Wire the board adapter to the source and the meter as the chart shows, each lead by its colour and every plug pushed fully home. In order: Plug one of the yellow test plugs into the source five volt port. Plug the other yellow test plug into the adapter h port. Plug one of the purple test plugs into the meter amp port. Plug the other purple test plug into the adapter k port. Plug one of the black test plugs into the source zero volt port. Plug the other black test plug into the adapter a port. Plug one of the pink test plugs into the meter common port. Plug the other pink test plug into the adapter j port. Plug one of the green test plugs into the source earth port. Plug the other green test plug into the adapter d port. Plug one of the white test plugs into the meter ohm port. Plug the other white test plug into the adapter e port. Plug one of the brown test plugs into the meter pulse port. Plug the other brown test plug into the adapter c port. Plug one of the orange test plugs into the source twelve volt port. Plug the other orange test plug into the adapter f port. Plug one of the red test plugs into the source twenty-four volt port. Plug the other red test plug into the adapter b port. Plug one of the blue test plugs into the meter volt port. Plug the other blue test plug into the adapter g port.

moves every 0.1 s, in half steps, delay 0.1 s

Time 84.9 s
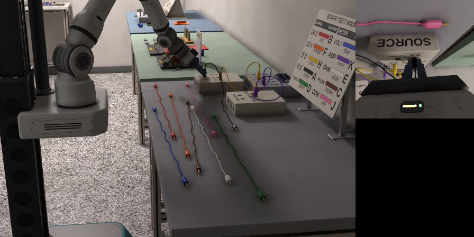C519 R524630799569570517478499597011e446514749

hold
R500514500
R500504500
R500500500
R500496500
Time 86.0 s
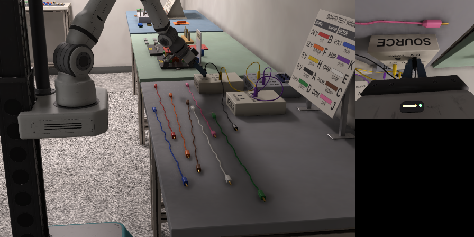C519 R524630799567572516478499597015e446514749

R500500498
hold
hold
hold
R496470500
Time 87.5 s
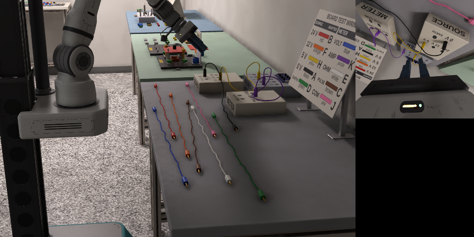C519 R523600777571569490467547582020e431501733

R515500412462494505500
R516506414462494507500
R516512416462494511500
R516514416462494513500
R516516418464494515500
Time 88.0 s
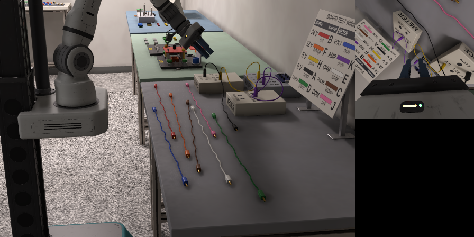C519 R527601754568568471457569559020e433500728

R516518418466494517500
R516518418467494519500
R514520420467494521500
R514522422469494521500
R514520422471494523500
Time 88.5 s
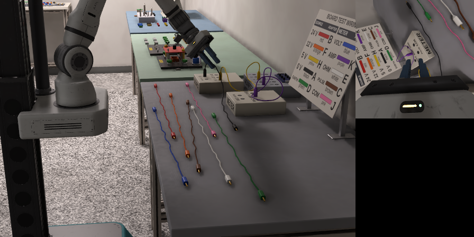C519 R532607732558567454442574533020e440502726

R514520422471494525500
R514522424473494527500
R512524424475494529500
R512522424475494531500
R512522426477494531500
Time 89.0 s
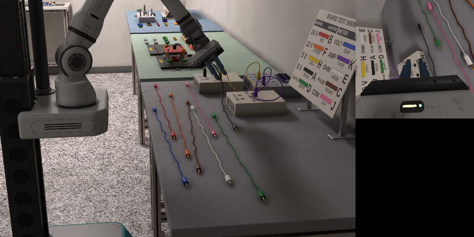C519 R535613711545566440423563511020e449506723

R512524428479494531500
R512526428481494533500
R510528428483496534500
R510530430485496534500
R510532432487494534500
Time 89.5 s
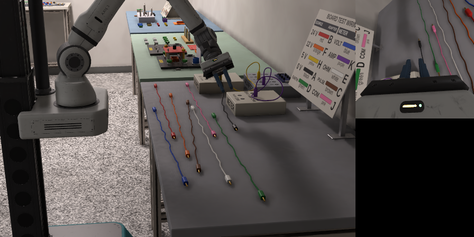C519 R539620692528565430407537497020e460512718

R510534434487494536500
R508540440489494536500
R506546446491494534500
R503546460495496526500
R501542476498498516500
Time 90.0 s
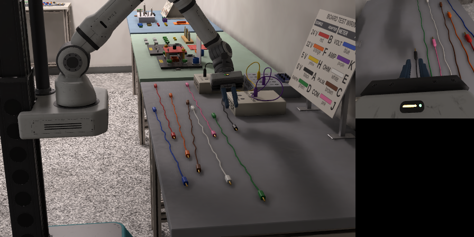C519 R541631676511564424401505490020e473522713

R500526490
hold
hold
hold
R503504482
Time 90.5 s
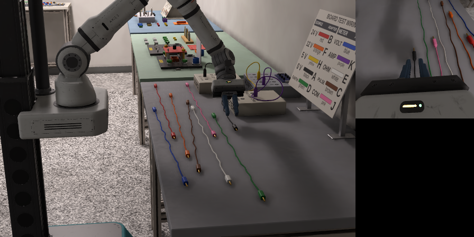C519 R541635674508565424401500489020e477526711

R505512464
R505524454
R505532458
R503532472498500500500
R502526488
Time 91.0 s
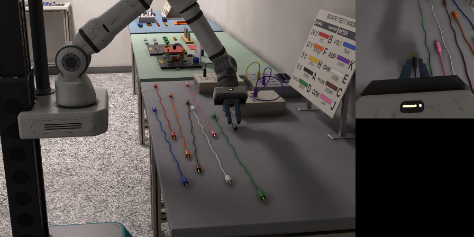C519 R543641664508565424401500490020e480529707

R500516498500500500500
R500504498
hold
hold
R500500500500500500480
hold
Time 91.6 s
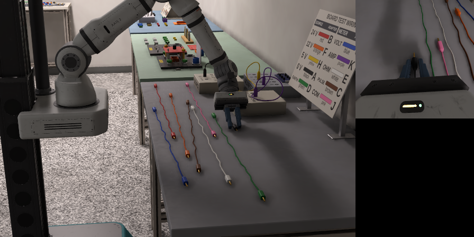C519 R543643664508564424401500489020e482531706

hold
hold
hold
hold
R500470502504502498500
R500438504510504496500
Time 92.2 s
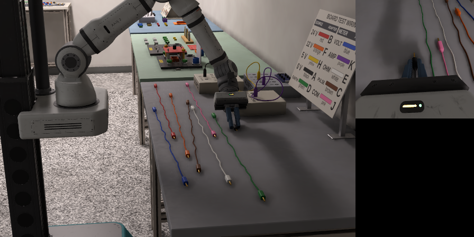C519 R543644664508564424401500489013e482531706

R500410510518508493500
R505400518526512491500
R509398532528514489500
R513400542528514489500
R518406556528512491500
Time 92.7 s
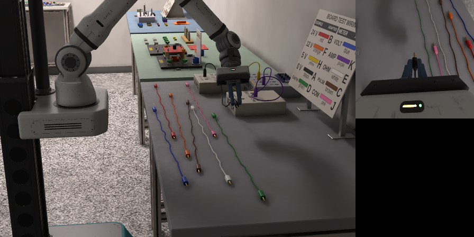C519 R544621668507576436400508498013e468517704

R522414567528512491500
R526426579528514489500
R531438589530514489500
R535450597530512489500
R537462603528512489500
